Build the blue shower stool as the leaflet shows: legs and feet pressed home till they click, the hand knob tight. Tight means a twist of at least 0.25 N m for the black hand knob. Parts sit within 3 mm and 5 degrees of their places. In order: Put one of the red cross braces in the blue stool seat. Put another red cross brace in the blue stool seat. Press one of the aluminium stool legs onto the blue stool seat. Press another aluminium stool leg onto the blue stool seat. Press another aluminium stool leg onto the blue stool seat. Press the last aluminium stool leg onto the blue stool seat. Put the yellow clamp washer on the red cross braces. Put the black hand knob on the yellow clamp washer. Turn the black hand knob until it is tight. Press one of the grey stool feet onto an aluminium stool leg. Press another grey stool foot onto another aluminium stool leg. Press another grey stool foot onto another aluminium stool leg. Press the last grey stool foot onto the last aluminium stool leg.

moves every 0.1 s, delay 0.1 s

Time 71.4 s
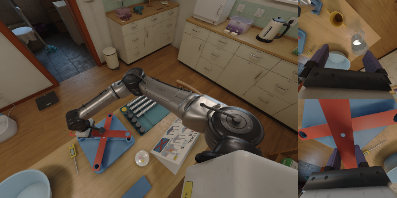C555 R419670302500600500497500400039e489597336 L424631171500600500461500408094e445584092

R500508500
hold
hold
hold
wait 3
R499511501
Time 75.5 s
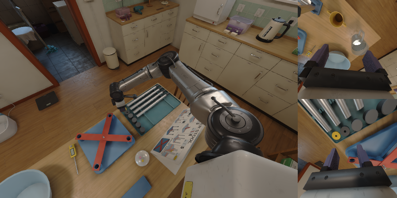C555 R457675352500600500536500407050e528592359 L424631171500600500461500408094e445584092

R534501545500490500500
R534501545500490500500
R534502545500490500500
R534501545500489500500e523493503
R534502544500490500497e520494502
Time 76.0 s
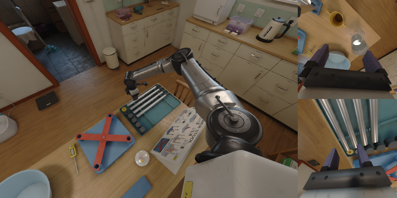C555 R476676376500600500552500415050e544590362 L424631171500600500461500408094e445584092

R533506543500490500500e515498501
R530513539500491500487
R522524529501493500500
R514533518501496500487
R506534507
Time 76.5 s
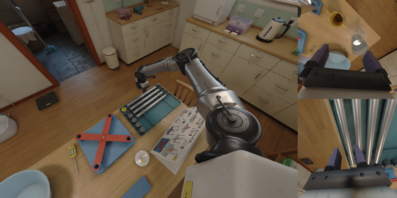C555 R490683395500600500565500424033e550590362 L424631171500600500461500408094e445584092

R502528502
R500516500
hold
R499500500
hold
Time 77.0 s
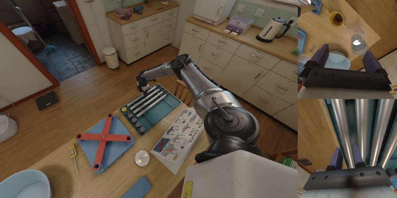C555 R491693396500600500565500424030e546597361 L424630171500600500461500408094e445584092

hold
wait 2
R500507499
R501513499
R501516499
R500513500
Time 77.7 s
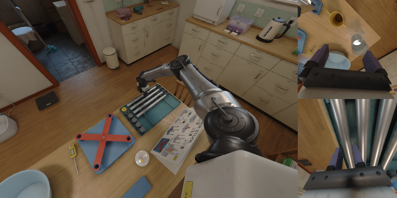C555 R491695396500600500565500424030e545599360 L424631171500600500461500408094e445584092

R500511500
R500509500
hold
R500502500
hold
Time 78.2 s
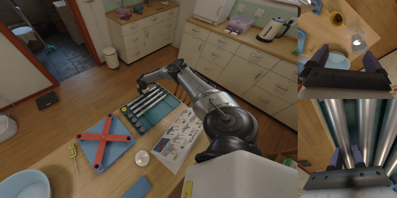C555 R491701396500600500565500424030e542602359 L424630171500600500461500408094e445584092

R500500500500500500484
hold
hold
hold
hold
hold
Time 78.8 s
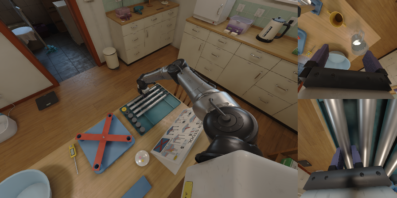C555 R491701396500600500565500424024e542602359 L424631171500600500461500408094e445584092

hold
hold
R496485497499500501500
R490470492498500503500e512479507
R479464482495501506500e511476507
R468468471492500508500
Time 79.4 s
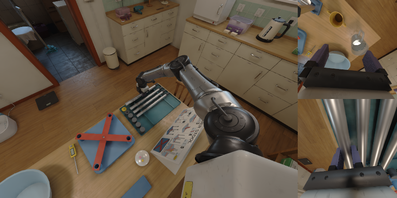C555 R489693394497600498565501424024e545598360 L424631171500600500461500408094e445584092

R461472464491500510500
R460472463491500510500
R461472464490500511500
R461472464490500511500
R461471464490500512500
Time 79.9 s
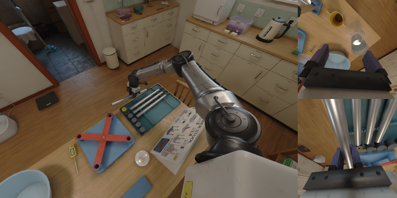C555 R467677373477595481565500424024e545593362 L424631171500600500461500408094e445584092

R461471464490500512500e493497500
R461470464489500512500e490496500
R460470463489500512500
R460471463489500513500
R461471464489500513500
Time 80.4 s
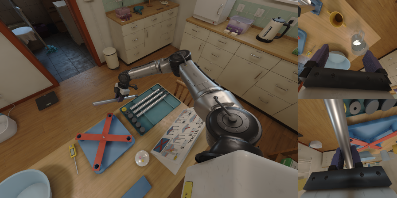C555 R446661354458583464565500424024e541592361 L424631171500600500461500408094e445584092

R462471464489500513500
R461471464489500513500e484506496
R461473463488500514500e482508495
R460473463487500515500e480512493
R461476462487500515500e479516491
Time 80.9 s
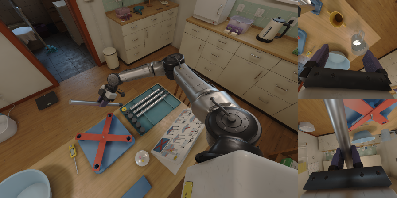C555 R427648337441564450565500424024e534595360 L424631171500600500461500408094e445584092

R461479463487500515500
R461483463487500515500
R462486464487500515500
R463489464487500516500
R463490465487500516500
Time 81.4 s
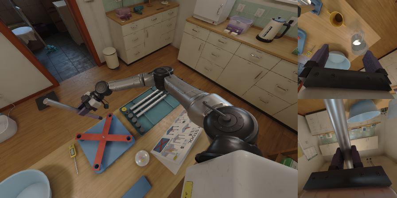C555 R407638318428532438565500424024e522607352 L424630171500600500461500408094e445584092

R464493465487500515500
R466495467488501514500e472541456
R475503476491501511500e479536459
R486510485494500506500e486524469
R494509494497500503500
